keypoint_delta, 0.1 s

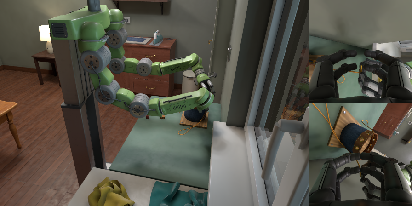R 256 647 1151, 12 57 81, -39 -73 56, 0, tips 18 -5 132, 18 6 132, -18 7 130, -18 -9 130. L 320 619 1160, 33 61 -72, -14 -73 -67, 14, tips 19 15 131, 18 -15 131, -18 -15 131, -18 15 131. Base. Camera 1638, 0 49 87, 100 0 0

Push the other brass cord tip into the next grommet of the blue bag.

R496507492514468520508468515t500505497i500492496m500495497r500505497 L502495509498503501502501503t500500500i500501500m500500500r500500500
